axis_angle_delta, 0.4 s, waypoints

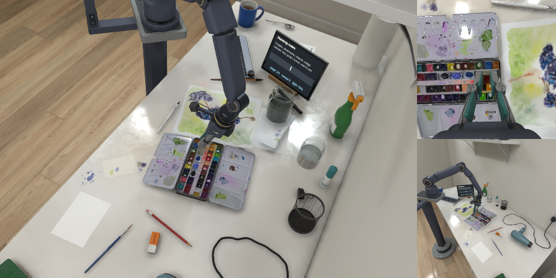R 509 54 800, -20 -32 -93, -85 53 0, 14. Camera 1243 -224 1794, -58 23 -78, 28 96 7

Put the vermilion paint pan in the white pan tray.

position: 0.2 -0.5 -1.5; rotation: 0.72 -0.69 0.01 1.0; gripper: 0.0
